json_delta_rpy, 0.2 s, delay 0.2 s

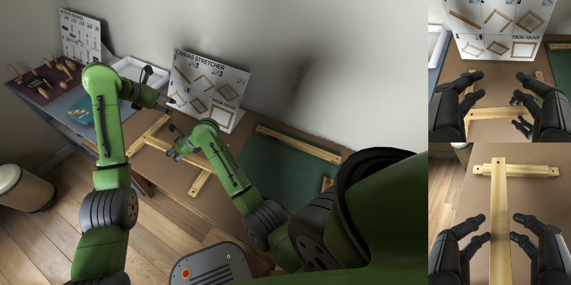R 555 -4 86, 43 44 -79, 71 -70 -1, 46, tips 18 -31 147, 18 31 146, -18 24 146, -18 -23 146. L 650 -9 263, 41 -49 -77, -76 -64 0, 53, tips 18 35 146, 18 -35 146, -18 -34 146, -18 34 146. Base. Head -19 54. Camera 103 -23 724, 55 -19 -81, -32 -95 0

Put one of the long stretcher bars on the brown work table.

{"right": {"position": {"x": -5.7, "y": 45.1, "z": -0.1}, "rotation": {"roll": -0.2, "pitch": 0.1, "yaw": 0.4}, "grip": 0.37}}
